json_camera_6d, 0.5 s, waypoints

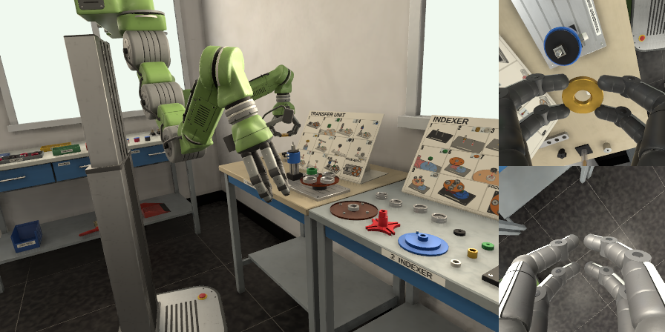R 51 47 639, 40 91 9, -17 17 -97, 4, tips 18 -10 147, 18 10 147, -18 10 147, -18 -10 147. L 152 -127 1426, 6 97 25, -100 8 -6, 28, tips 18 23 130, 18 -21 130, -18 -21 130, -18 23 130. Base. Camera 455, -8 -96 -26
{"right": {"position": [0.051, 0.047, 0.639], "rotation": [0.900, -0.377, -0.220, -0.166, 0.171, -0.971], "gripper": 0.004, "thumb": [0.018, -0.010, 0.147], "index": [0.018, 0.010, 0.147], "middle": [-0.018, 0.010, 0.147], "ring": [-0.018, -0.010, 0.147]}, "left": {"position": [0.152, -0.127, 1.426], "rotation": [0.077, 0.244, -0.967, -0.995, 0.080, -0.059], "gripper": 0.028, "thumb": [0.018, 0.023, 0.130], "index": [0.018, -0.021, 0.130], "middle": [-0.018, -0.021, 0.130], "ring": [-0.018, 0.023, 0.130]}, "base": [0.000, 0.000, 0.000]}

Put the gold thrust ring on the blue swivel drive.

{"right": {"position": [0.052, 0.048, 0.639], "rotation": [0.901, -0.376, -0.218, -0.165, 0.169, -0.972], "gripper": 0.004, "thumb": [0.018, -0.010, 0.146], "index": [0.018, 0.011, 0.147], "middle": [-0.018, 0.011, 0.147], "ring": [-0.018, -0.010, 0.146]}, "left": {"position": [0.185, -0.111, 1.392], "rotation": [-0.037, 0.243, -0.969, -0.997, 0.060, 0.053], "gripper": 0.013, "thumb": [0.018, 0.017, 0.127], "index": [0.018, -0.010, 0.125], "middle": [-0.018, -0.010, 0.125], "ring": [-0.018, 0.011, 0.125]}, "base": [0.000, 0.000, 0.000]}
